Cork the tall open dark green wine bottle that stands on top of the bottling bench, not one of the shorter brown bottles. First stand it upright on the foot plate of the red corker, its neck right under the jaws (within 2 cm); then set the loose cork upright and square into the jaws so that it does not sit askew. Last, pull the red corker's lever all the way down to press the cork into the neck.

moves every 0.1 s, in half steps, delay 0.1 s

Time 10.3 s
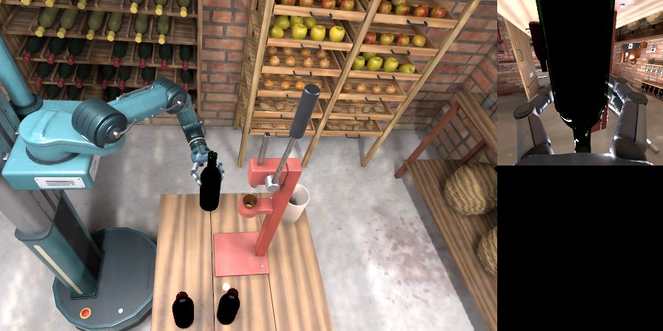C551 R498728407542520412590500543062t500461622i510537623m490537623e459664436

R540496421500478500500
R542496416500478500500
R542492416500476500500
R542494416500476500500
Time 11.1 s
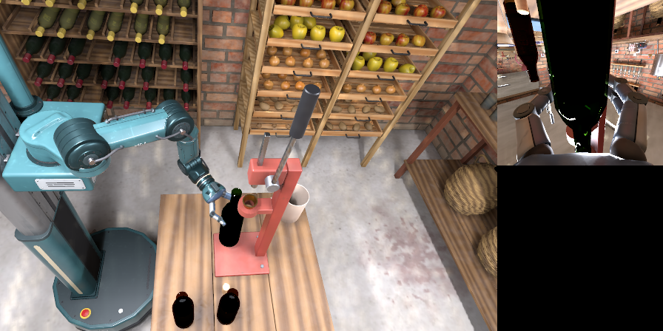C551 R519728372570521432570501572062t500461622i510537623m490537623e469660404

R526494448501486497500
R518494463500488500500
R512494474500492500500
hold
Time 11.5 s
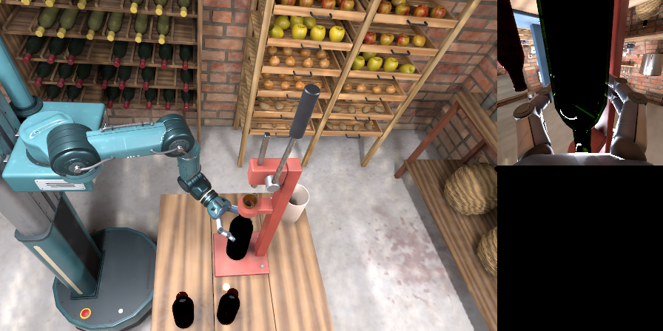C551 R524728363576521438563500578062t500461622i510537623m490537623e470660393

R499494498
hold
hold
hold
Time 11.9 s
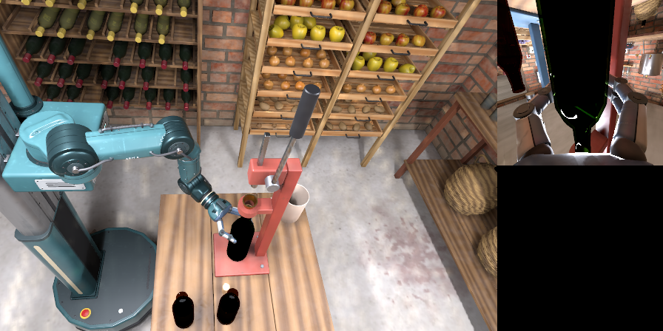C551 R525728363576521439563500578062t500461622i510537623m490537623e471660393

hold
hold
R496494502
hold
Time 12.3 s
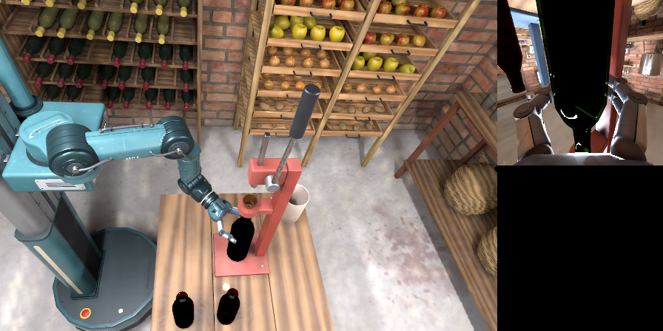C551 R524728363576521439563500578062t500461622i510537623m490537623e471660393

hold
hold
R498498501
R496502502
